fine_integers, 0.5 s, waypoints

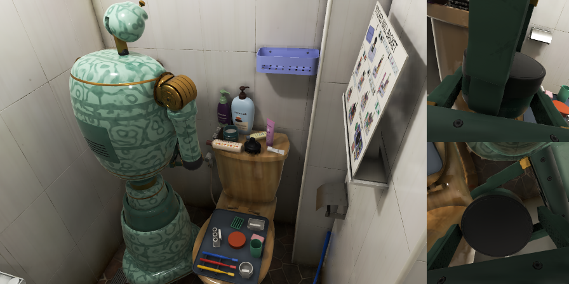R 275 -37 266, 0 -8 -100, -21 98 -8, 105. L 279 -42 234, 46 -89 0, -89 -46 -1, 82. Base. Camera -608 -885 1228, 64 49 -60, 56 -83 -7
27473,-3676,26589,3254,-31164,1234,10528,27901,-4191,23448,15501,-9514,15584,8191,0,0,0

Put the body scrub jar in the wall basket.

27283,-3733,26630,15903,-26012,1621,10528,27914,-4209,23479,15491,-9510,15591,7191,-3,1,0
